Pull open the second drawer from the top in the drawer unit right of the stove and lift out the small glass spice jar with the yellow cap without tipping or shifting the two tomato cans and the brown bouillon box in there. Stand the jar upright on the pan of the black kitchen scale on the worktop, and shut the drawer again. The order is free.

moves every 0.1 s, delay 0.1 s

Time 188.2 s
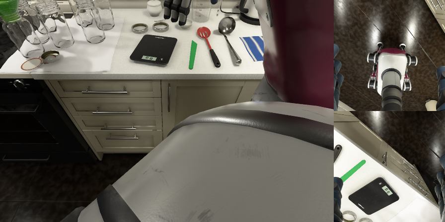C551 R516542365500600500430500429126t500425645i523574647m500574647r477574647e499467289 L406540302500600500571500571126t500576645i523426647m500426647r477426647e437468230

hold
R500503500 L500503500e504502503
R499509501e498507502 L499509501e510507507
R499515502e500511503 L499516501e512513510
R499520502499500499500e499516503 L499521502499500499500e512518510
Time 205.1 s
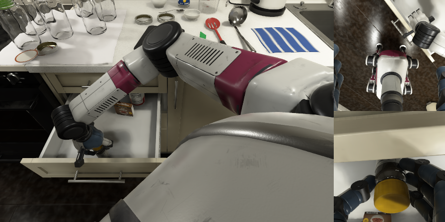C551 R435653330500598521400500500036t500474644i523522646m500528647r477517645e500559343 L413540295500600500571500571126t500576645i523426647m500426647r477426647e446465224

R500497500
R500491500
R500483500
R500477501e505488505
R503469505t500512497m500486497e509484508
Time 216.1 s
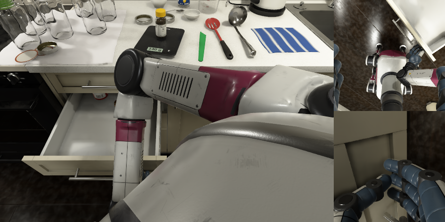C551 R475662310499575567500567425000t500495643i523502645m500507648r477502645e485565329 L413540295500600500571500571126t500576645i523426647m500426647r477426647e446465225

R500501541504500499500t500518488i500492496m500483492r500492496e512490515
R500501547505500499500t500512492i500497499m500484493r500498499e513488515
R500500552506500500500t500507496i500500501m500484494r500500501e514487516
R501500553506500501500t500503498i500502501m500487495r500503502e514488515
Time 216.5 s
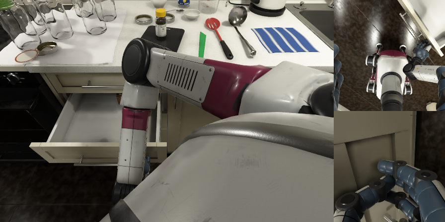C551 R475662325500571571501571429000t500499641i523495642m500509648r477494642e490561335 L413540295500600500571500571126t500576645i523426647m500426647r477426647e446465225

R501500554506500500500t500500501i500503502m500489496r500504503e514489513
R500501554506500500500t500499501i500504503m500491497r500505503e513491512
R500501554506500500500e513493511
R500500553505500500500i500504501m500493497r500503501e512494510
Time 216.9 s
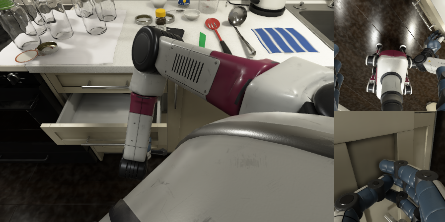C551 R475662346499565576501576435000t500497643i523498644m500509648r477498645e495557340 L413540295500600500571500571126t500576645i523426647m500426647r477426647e446465225

R500500553505501500500e512495509
R500500553505501500500t500501500i500501500m500492497e512497508
R501499550t500503498i500499499m500490496r500499499
R501499545502500500500t500504498
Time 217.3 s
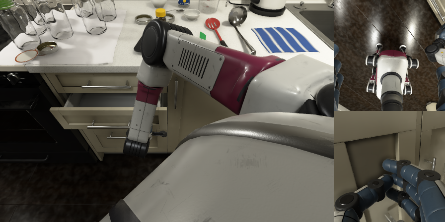C551 R475662368500559581500581441000t500497643i523501645m500509648r477501646e500556344 L413540295500600500571500571126t500576645i523426647m500426647r477426647e446465225

R500499536i500498499m500489496r500498499
R500500528t500502499i500498500m500488496r500498500
R500500521t500500501i500499501m500490497r500500501
R500500516t500499501i500500501
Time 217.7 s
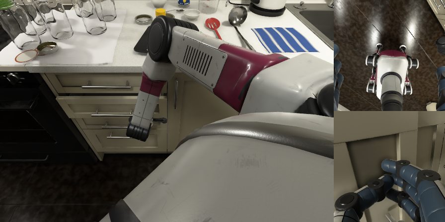C551 R475662382500558582500582442000t500497642i523499644m500509648r477500645e503554346 L413540295500600500571500571126t500576645i523426647m500426647r477426647e446465225

R500500514i500503501m500493497r500502501
R500500513t500499500r500502500
R501500511
R501500508t500503499i500500499m500492497r500500499e505502502
